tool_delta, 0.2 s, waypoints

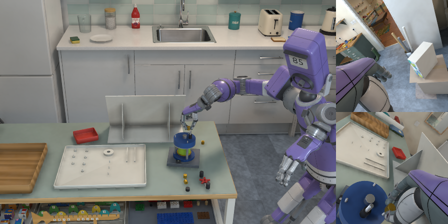R 122 1002 1740, 0 100 0, -95 0 30, 9, tips 15 36 124, 23 60 125, 5 59 125, -10 42 56. L 413 772 1052, 0 100 0, 83 0 56, 96, tips 15 12 123, 21 -106 124, 4 -106 125, -13 -107 122. Base. Camera 1169, 1 47 88, 100 -2 0

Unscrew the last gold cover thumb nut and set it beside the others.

R522495469500500495491t502512496i499493498m500494497r500500500 L500500500 B500500500
